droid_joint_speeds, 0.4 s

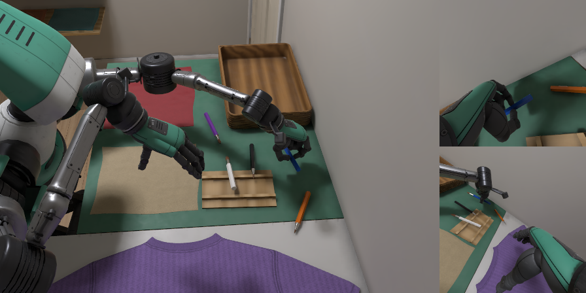R joints 144 56 -78 120 -88 98 -116, 473 -153 234, 0 0 -100, 100 0 0, 96, tips 15 -12 123, 21 106 124, 4 106 125, -13 107 122, -28 104 102. L joints 112 11 -82 53 54 -80 62, 765 71 39, -1 -1 -100, -94 -33 1, 2, tips 18 -34 106, 19 -57 107, 6 -45 63, -10 -43 56, -22 -41 51. Torso joints 90. Base. Camera 589 -859 937, -1 74 -68, 100 2 0

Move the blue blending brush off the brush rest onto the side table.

[0.00, 0.00, 0.00, -0.01, 0.00, 0.00, 0.00, 0.00, 0.000, 0.000, 0.000, 0.000, 0.000, 0.000, 0.000, 0.000, 0.000, 0.000, 0.000, 0.000, 0.000, 0.000, 0.000, 0.05, 0.50, 0.05, 0.96, 0.20, -0.11, -0.15, 1.00, 0.000, 0.000, 0.000, 0.000, 0.000, 0.000, 0.000, 0.000, 0.000, 0.000, 0.000, 0.000, 0.000, 0.000, 0.000, -0.001, 0.000, 0.000, 0.000]
